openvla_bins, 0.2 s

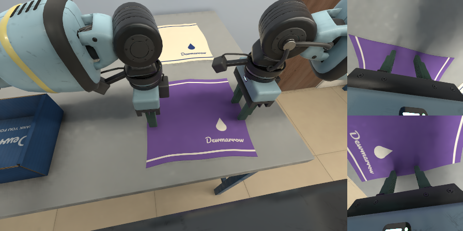R 176 -21 428, 0 56 83, -9 -83 55, 46. L -54 -4 414, 1 56 83, -9 -82 56, 46. Base. Head -10 56. Camera 364, 0 -56 -83

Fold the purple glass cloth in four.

128 129 130 128 128 128 106 128 130 131 128 128 128 106 128 128 128 128 128
